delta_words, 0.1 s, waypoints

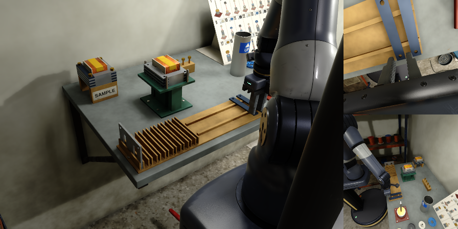R 268 535 799, -2 100 2, 83 1 56, 25. Base. Camera 566, 1 58 82, 100 -1 0

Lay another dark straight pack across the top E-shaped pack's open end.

R down 8 tipaway 0 close 25 B500500500
